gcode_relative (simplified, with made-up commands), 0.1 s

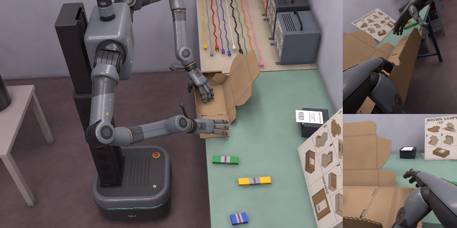R 462 -207 838, 16 63 -76, 98 -19 6, 96, tips 16 -36 107, 32 129 107, 6 130 109, -20 129 105. L 420 34 810, 1 -12 -99, -67 74 -10, 96, tips 17 18 119, 29 -108 123, 6 -112 122, -18 -112 119. Base. Camera 406 -1508 2181, -6 72 -69, 100 1 -7

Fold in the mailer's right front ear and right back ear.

T1 G91 G1 X4.0 Y3.9 Z-0.6 A-0.5 B0.3 C-3.9 S96.0
T1 M100 (thumb) 0.0 2.2 2.1
T1 M100 (index) 0.0 -2.8 3.6
T1 M100 (middle) 0.0 -2.2 2.0
T1 M100 (ring) 0.0 -2.5 1.5
T2 G91 G1 X0.3 Y-0.3 Z-1.1
